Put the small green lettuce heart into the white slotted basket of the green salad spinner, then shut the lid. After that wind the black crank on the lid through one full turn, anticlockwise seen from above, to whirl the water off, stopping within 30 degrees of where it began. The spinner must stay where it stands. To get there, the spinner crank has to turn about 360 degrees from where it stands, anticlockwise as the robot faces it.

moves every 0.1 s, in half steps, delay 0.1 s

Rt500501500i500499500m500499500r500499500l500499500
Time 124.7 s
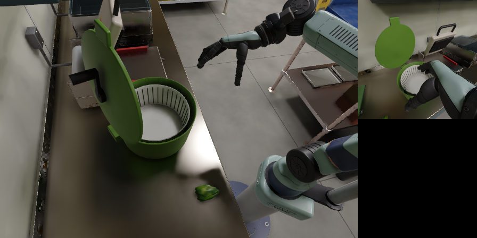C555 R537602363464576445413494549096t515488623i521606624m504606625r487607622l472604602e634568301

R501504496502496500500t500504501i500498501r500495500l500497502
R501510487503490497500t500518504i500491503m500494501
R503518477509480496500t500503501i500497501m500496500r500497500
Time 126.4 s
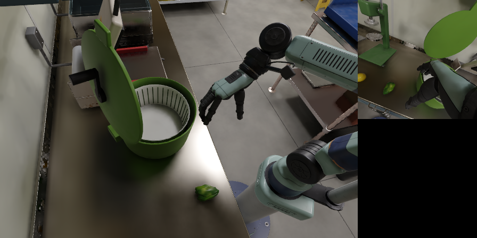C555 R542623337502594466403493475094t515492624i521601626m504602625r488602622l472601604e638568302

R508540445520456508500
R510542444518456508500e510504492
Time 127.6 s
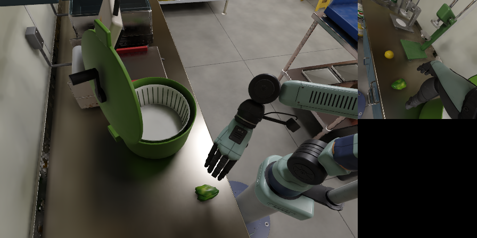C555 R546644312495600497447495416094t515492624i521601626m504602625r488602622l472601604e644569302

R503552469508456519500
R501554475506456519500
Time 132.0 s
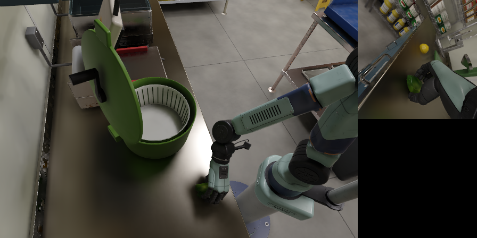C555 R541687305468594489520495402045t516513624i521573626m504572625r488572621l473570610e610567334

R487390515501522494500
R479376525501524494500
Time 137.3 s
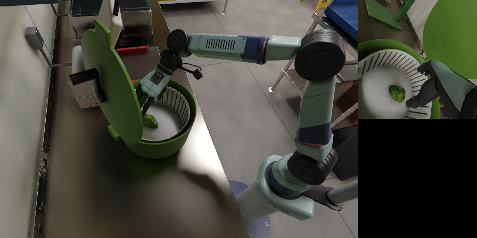C555 R486648370477597498443485419088t515495624i521598625m504599625r487599622l473597606e594577356

R505378497469516525500
R505380497467516528500
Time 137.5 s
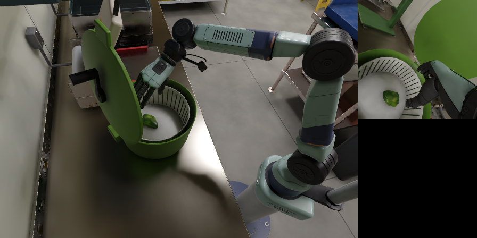C555 R487638370472596492442476422088t515495624i521598625m504599625r487599622l473597606e597575355

R505380495467516528500
R505382497467516528500
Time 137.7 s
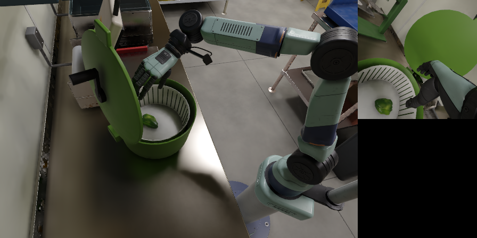C555 R487628369464592485440465428088t515495624i521598625m504599625r487599622l473597606e601574354

R505382495465516528500
R505382497466516530500
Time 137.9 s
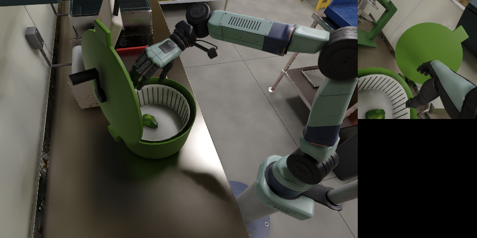C555 R487618368456587478440454435088t515495624i521598625m504599625r487599622l473597606e605572353

R505382495466516530500
R505382495467516528500
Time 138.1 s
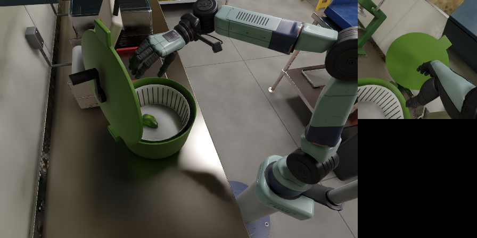C555 R487608368448581472442443442088t515495624i521598625m504599625r487599622l473597606e608571351

R505384493467516528500
R503384493467516528500
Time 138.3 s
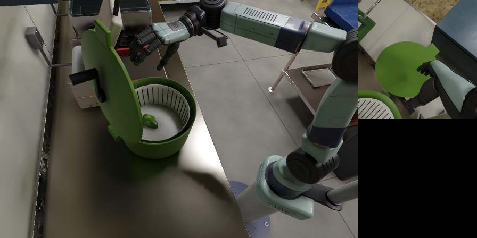C555 R487598367441573467444433451088t515495624i521598625m504599625r487599622l473597606e610570349

R500386492465516528500
R495388489467516528500
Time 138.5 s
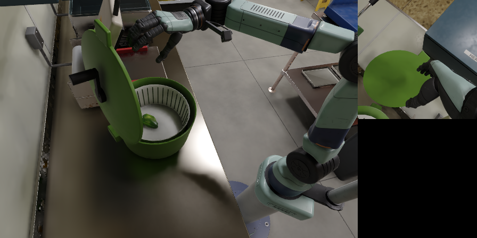C555 R487588366434565463448425460088t515495624i521598625m504599625r487599622l473597606e613569347

R478402476476512522500
R457422464
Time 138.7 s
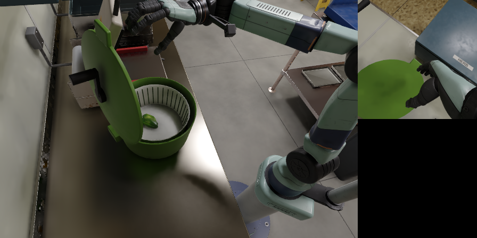C555 R487578366427556461452417470088t515495624i521598625m504599625r487599622l473597606e615568345

R441448454
R433470449
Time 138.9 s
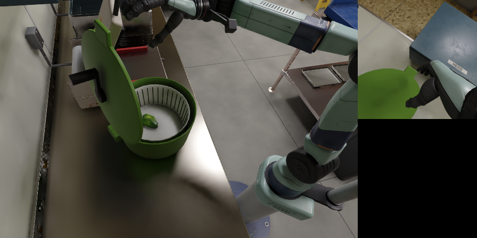C555 R484571363424551460455414476088t515495624i521598625m504599625r487599622l473597606e615568344

R433488449
R434496451
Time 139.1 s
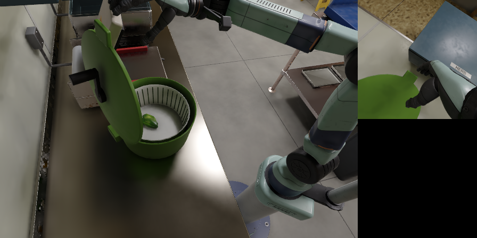C555 R479567359424550460456414476088t515495624i521598625m504599625r487599622l473597606e612569345

R443500455
R453502463
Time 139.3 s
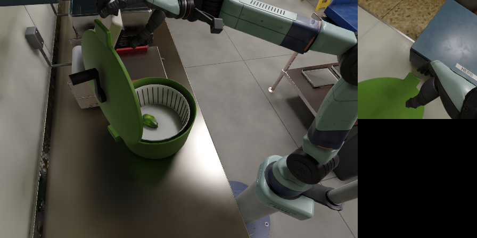C555 R473567355424550460456414476088t515495624i521598625m504599625r487599622l473597606e610569346

R470500476
hold
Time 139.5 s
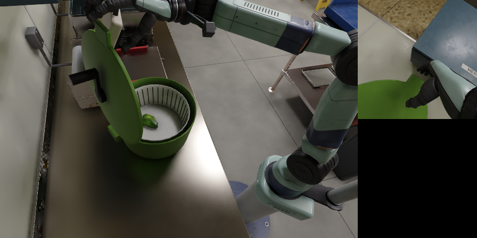C555 R469567351424550460456414476088t515495624i521598625m504599625r487599622l473597606e607570347

hold
hold
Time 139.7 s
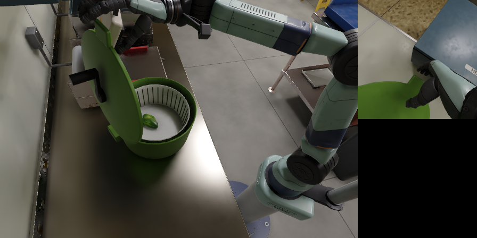C555 R467567350423550460456413476088t515495624i521598625m504599625r487599622l473597606e606570347

hold
R499510494t500506500i500494500m500494500r500495500l500494502
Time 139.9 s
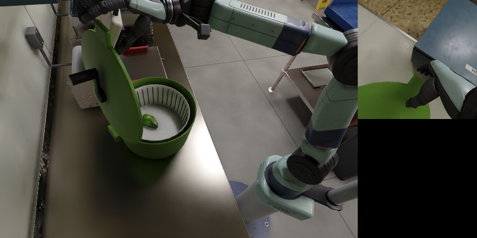C555 R467567350423550460456413476088t515495624i521598625m504599625r487599622l473597606e606570347

R496522491t500512500i500488500m500488500r500489500l500488503
R493534489500498500500t500512500i500489500m500488500r500489500l500487502
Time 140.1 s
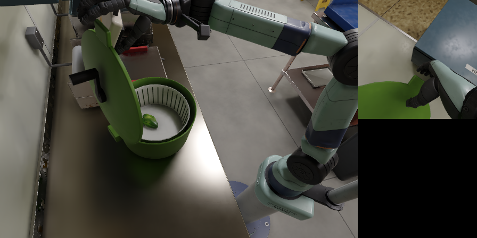C555 R467568350423550460456413476082t515498624i521595626m504596625r487596622l473592608e606570347

R494538493t500511500i500489500m500488500r500489500l499490500
R500532500t500511500i500489500m500488500r500488500
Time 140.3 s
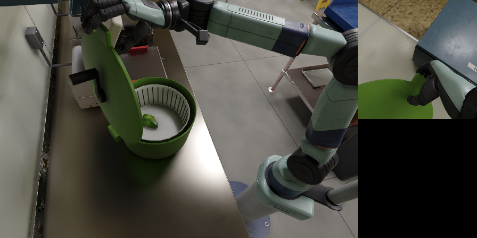C555 R466570349423550459456413476065t515506624i521587626m504587625r487589622l473582611e606570347

R508520507t500511500i500489500m500488500r500488500l500494499
R522510518500500498500t500510500i500493500m500495500r500489500l500496500
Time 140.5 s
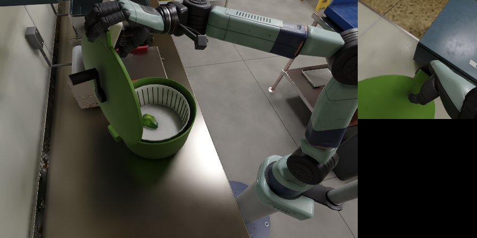C555 R466573349424550459456413476052t515513625i521580626m504579626r487581622l472579609e606571348

R535510529t500503500i500501500m500495500r500501500
R553512544501500496500t500503500l500498500
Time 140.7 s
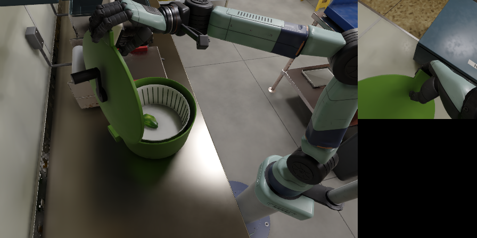C555 R468573350424550459456413476044t515518625i521578626m504575625r487578622l472576609e607570348

R568518557503500495500t500499500i500499500m500499500r500499500l500497500
R583524568503500493500t500504499i500494499m500500499r500499500
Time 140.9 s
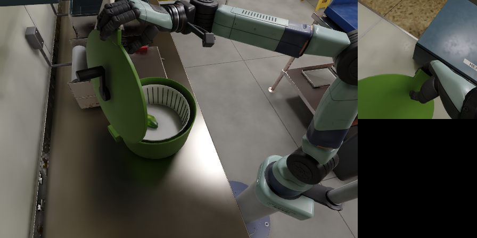C555 R472574353424551459455414476043t515519625i521581626m504573626r487581622l472575609e609570347

R593530576505500493500t500508498i500491499m500499499
R597540579504500491500t501510498i500492499m500498499r500498499
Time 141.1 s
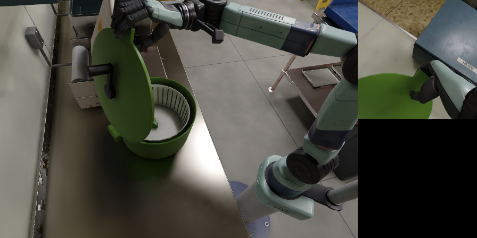C555 R479576359425553460454415475040t515520624i521578625m504573625r487579622l472573609e612569345

R597548579504500491500
R595558575504500491500t500506500i499495500m500497500l500497500
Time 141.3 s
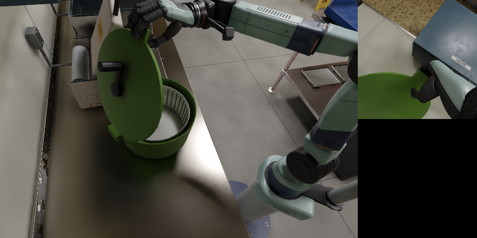C555 R487579365426555461452416473031t516527623i521573625m504572625r487578621l472573609e615568344

R592564574504500491500t500504500i499496500m500496500r500499500
R589570570504500491500t500504500i500496500m500495500l500496500
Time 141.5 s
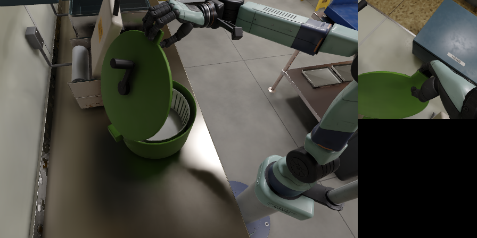C555 R494584371427557462450418473026t516530623i521571625m504572625r487578621l472571609e617568343

R585576567504500491500t499491502i500502501m500500501r500495500l501504500
R579584562502500491500
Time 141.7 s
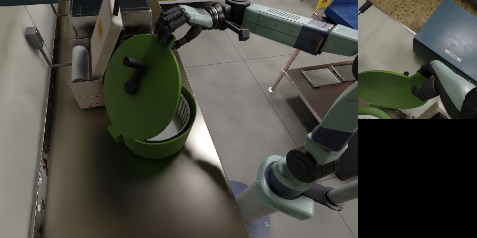C555 R501590377429559462448419472022t516532623i521568625m504570625r487577621l472569609e618567342

R574592557504500491500m500502500
R569600554504500491500i500501500m500501499l500501500
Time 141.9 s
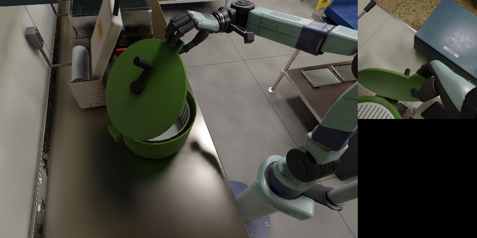C555 R508597382430561463446421471033t515524625i521571626m504572626r487574621l473574609e619567343

R564604549504500491500m500500499
R557612543504498491500r500498501
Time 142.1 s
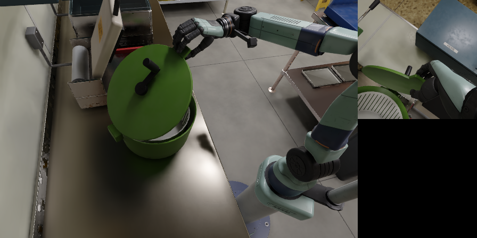C555 R513605387431563464444423470035t515522625i521572626m504573625r488573621l473574609e619568345

R547616535504498491500
R534618525504500491500r500499500e501516549
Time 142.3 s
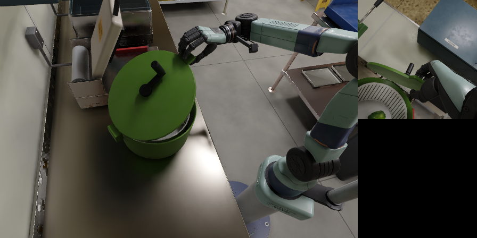C555 R518615390433565464443424469035t515522625i521572626m504572625r488572622l473574609e619569348

R524614517504500491500
R515608513
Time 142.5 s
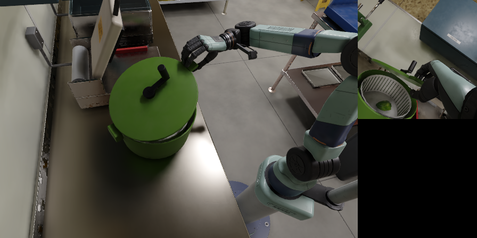C555 R521624393435567465441426468035t515522625i521572626m504572625r488572622l473574609e619570352

R510598508503500493500r500501500
R507586505503500493500
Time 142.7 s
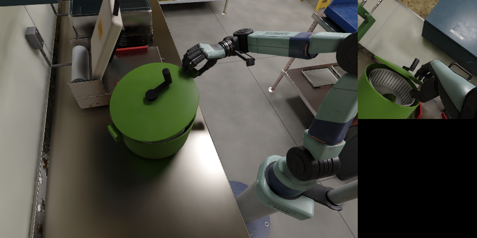C555 R522633394436569466440427468035t515522625i521572626m504572625r488572621l473574609e619571356

R502572502
R500558502
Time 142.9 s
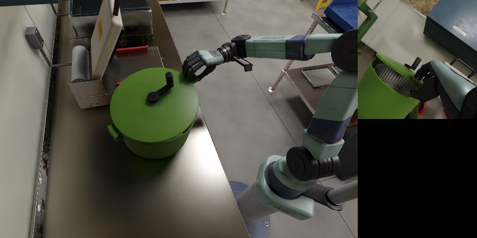C555 R523640394437570466438429467035t515522625i521572626m504572625r488572622l473574609e618573359

R500544500
R500530500
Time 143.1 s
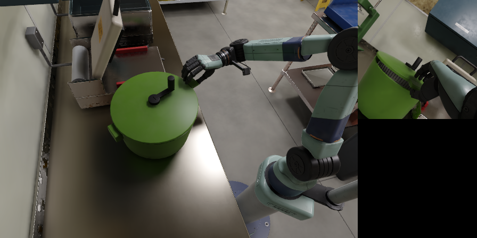C555 R523645394438570466438429467035t515522625i521572626m504572625r488572622l473574609e617574361

R500520500
R500516500
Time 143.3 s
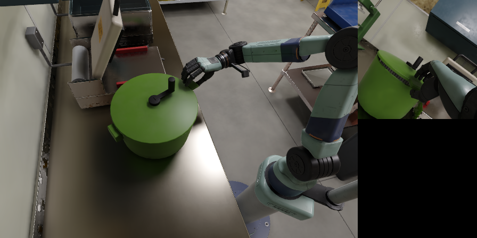C555 R523647394438571466438429467035t515522625i521572626m504572625r488572622l473574609e617575363

R500514500
R500512498
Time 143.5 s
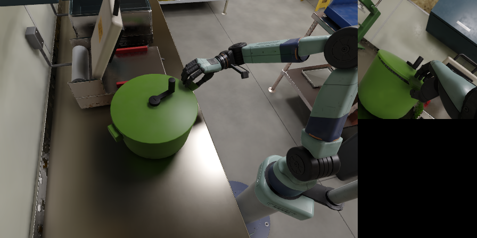C555 R523649394438571466438429467035t515522625i521572626m504572625r488572622l473574609e617575364

R500510498
R500508498
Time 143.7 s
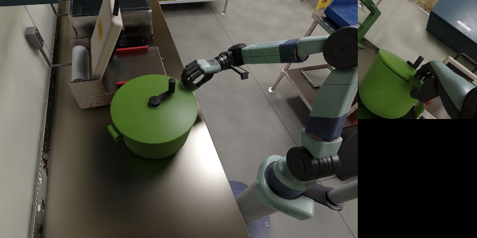C555 R523650394438571467438429467035t515522625i521572626m504572625r488572622l473574609e617575364

hold
R500502500
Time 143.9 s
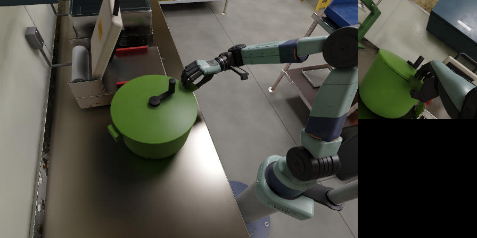C555 R523650394438571467438429467035t515522625i521572626m504572625r488572622l473574609e617575365

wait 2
R515500513501502496500
R529494522502506491500
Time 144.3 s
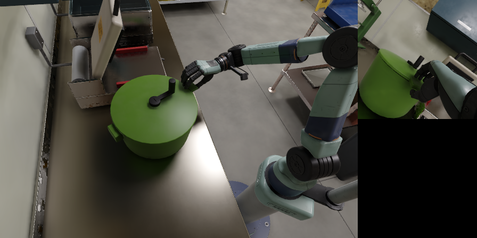C555 R523651394438571467438429467035t515522625i521572626m504572625r488572622l473574609e617575365

R534468525505512485500
R528438516508516480500
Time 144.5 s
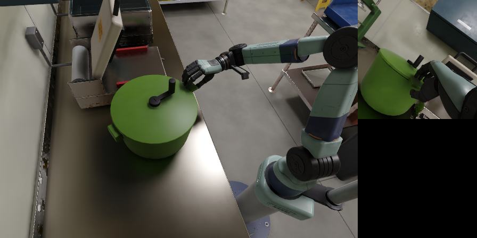C555 R525651395439572467436431467035t515522625i521572626m504572625r488572622l473574609e617575364

R511406502509518475500
R493386485508520474500
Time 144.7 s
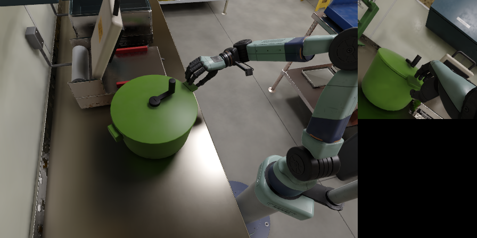C555 R527647398441576471431435469035t515522625i521572626m504572625r488572622l473574609e618573359

R474378467510522471500
R459384452510522471500
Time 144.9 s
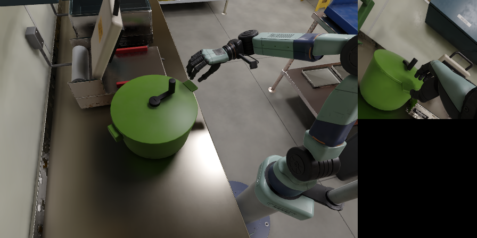C555 R528638397446581476425441471035t515522625i521572626m504572625r488572622l473574609e620569350

R443406435510522471500
R430430423510522471500
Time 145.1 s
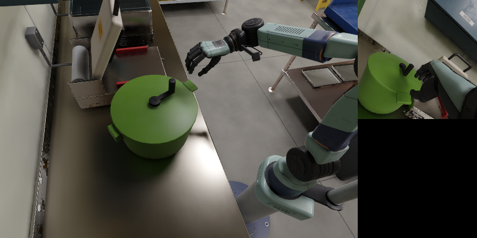C555 R525629394452586482418448474035t515522625i521572626m504572625r488572622l473574609e621567340

R427458420509520475500
R432476423508518480500
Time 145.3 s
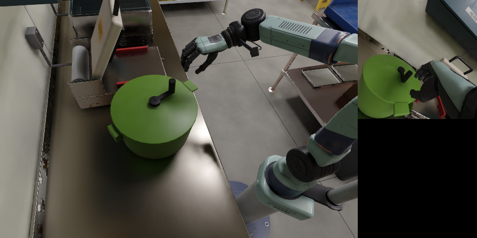C555 R520622388458590487413456478035t515522625i521572626m504572625r488573622l473574609e622566332

R443490437507514484500
R454496449506510489500
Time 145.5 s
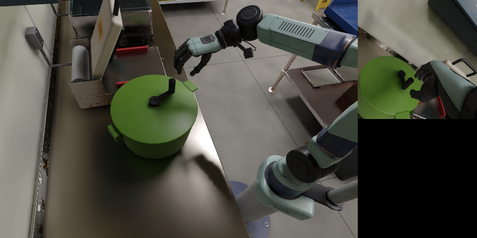C555 R514620382464593492409463482035t515522625i521572626m504572625r488573622l473574609e623565328

R471498470503506493500
hold
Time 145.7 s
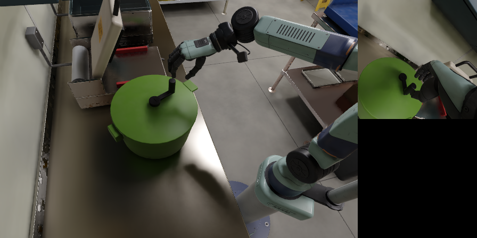C555 R510620377467594494407467484035t515522625i521572626m504572625r488573622l473574609e624565327

hold
hold
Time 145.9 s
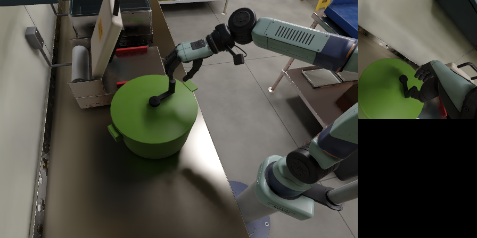C555 R509620375468595495407468485035t515522625i521572626m504572625r488573622l473574609e624565326

hold
Rt501500500i500501500
Rt515507500i501510501m500505502r500501500
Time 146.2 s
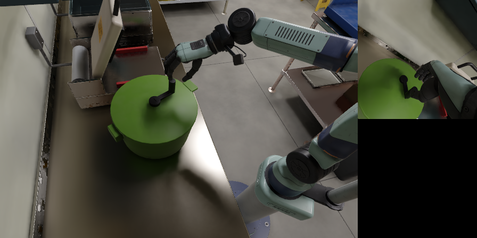C555 R509620375468595495407468485035t515522625i521572626m504572625r488573622l473574609e624565326

Rt541526492i502535496m500518503r499512501l499504500
Rt551546477i505558482m500553497r498530500l495515498
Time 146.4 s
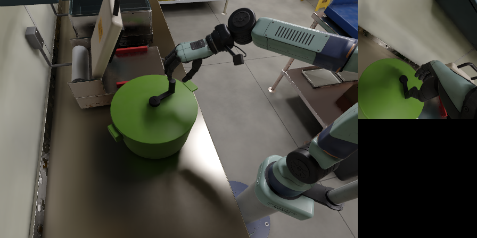C555 R509620375468595495407468485037t523525625i521578626m504575626r487573622l473574609e624565326

Rt537560461i505556474m500568482r496559486l490535488
Rt502561455i503534478m500557476r496557477l490539480
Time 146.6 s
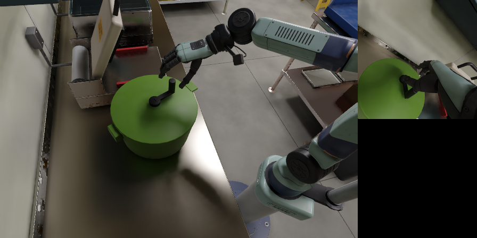C555 R509620375468595495407468485045t563553613i524618617m504608628r486593623l470584609e624565326

Rt487541468i501515486m500526483r498534482l493529482
Rt489517487i500504496m500510491r499511491l498510492
